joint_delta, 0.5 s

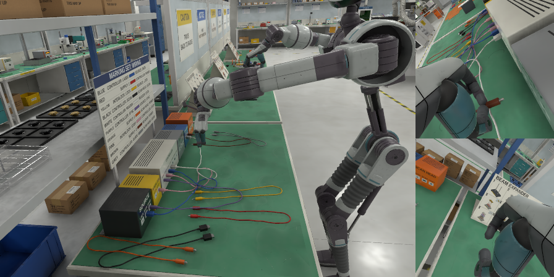R joints 135 106 -107 134 67 -73 41, 476 -497 310, 0 0 -100, 99 -17 0, 10, tips 25 36 133, 26 80 135, 9 54 93. L joints 100 13 -105 74 74 -106 162, 746 48 51, 2 0 -100, 15 -99 1, 0, tips 24 -46 133, 28 -67 136, 9 -56 82. Torso joints 510. Base. Camera 501 1360 675, 14 -90 -40, -99 -13 -5

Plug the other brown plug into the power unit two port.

R500500500500500500500499t500500501i500500500m499501500 L498484494453477523468501t501496498i501504498m500500498 B500500500
